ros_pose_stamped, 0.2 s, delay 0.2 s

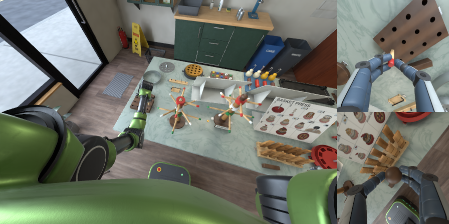R 269 -756 214, 51 -19 -84, -75 -57 -33, 28, tips 0 -23 145, 12 22 146, -12 22 146. L 634 302 112, 0 0 -100, 76 65 -1, 3, tips 0 10 145, 12 -11 147, -12 -10 146. Base. Camera 99 11 898, 49 10 -86, 20 -98 0
right_pose: {position: {x: 0.2691, y: -0.7564, z: 0.2136}, orientation: {x: -0.839, y: 0.464, z: -0.280, w: 0.043}}
right_gripper: {position: 0.0281}
right_thumb: {thumb_x: 0.0000, thumb_y: -0.0231, thumb_z: 0.1448}
right_index: {index_x: 0.0115, index_y: 0.0216, index_z: 0.1459}
right_middle: {middle_x: -0.0115, middle_y: 0.0225, middle_z: 0.1462}
left_pose: {position: {x: 0.6341, y: 0.3023, z: 0.1116}, orientation: {x: -0.416, y: -0.909, z: 0.002, w: 0.002}}
left_gripper: {position: 0.0034}
left_thumb: {thumb_x: 0.0000, thumb_y: 0.0100, thumb_z: 0.1451}
left_index: {index_x: 0.0115, index_y: -0.0105, index_z: 0.1466}
left_middle: {middle_x: -0.0115, middle_y: -0.0104, middle_z: 0.1462}
base: {forward: 0.0000, left: 0.0000, turn_left: 0.000}

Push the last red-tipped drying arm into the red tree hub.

right_pose: {position: {x: 0.2690, y: -0.7564, z: 0.2137}, orientation: {x: -0.839, y: 0.464, z: -0.281, w: 0.043}}
right_gripper: {position: 0.0126}
right_thumb: {thumb_x: 0.0000, thumb_y: -0.0022, thumb_z: 0.1368}
right_index: {index_x: 0.0115, index_y: 0.0063, index_z: 0.1406}
right_middle: {middle_x: -0.0115, middle_y: 0.0063, middle_z: 0.1411}
left_pose: {position: {x: 0.6325, y: 0.3016, z: 0.1578}, orientation: {x: -0.420, y: -0.907, z: 0.011, w: 0.000}}
left_gripper: {position: 0.0000}
left_thumb: {thumb_x: 0.0000, thumb_y: 0.0033, thumb_z: 0.1424}
left_index: {index_x: 0.0115, index_y: -0.0047, index_z: 0.1448}
left_middle: {middle_x: -0.0115, middle_y: -0.0046, middle_z: 0.1444}
base: {forward: -0.0001, left: -0.0001, turn_left: 0.000}
